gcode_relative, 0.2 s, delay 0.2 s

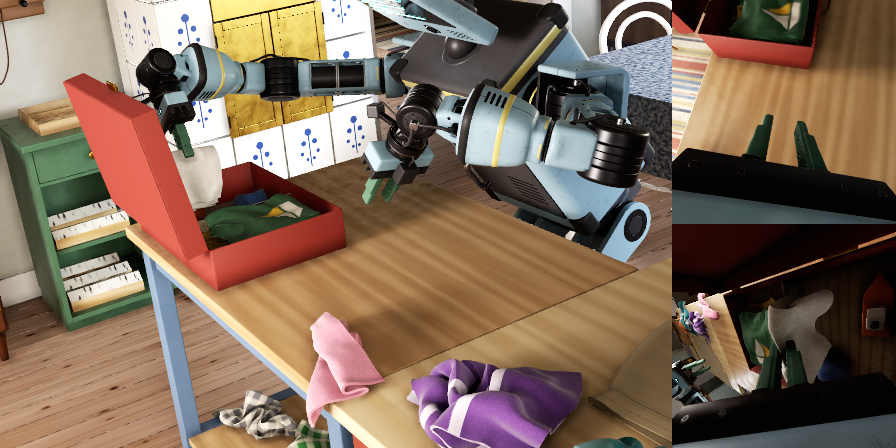R 671 -296 183, 4 62 -79, 3 -79 -62, 8. L 509 207 177, 14 -57 -81, -99 1 -17, 30. Base. Camera 1332 1605 791, -43 -82 -38, -86 50 -11

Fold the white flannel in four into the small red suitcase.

T1 G91 G1 X0.3 Y1.5 Z0.4 A0.0 B0.0 C0.0 S4.2
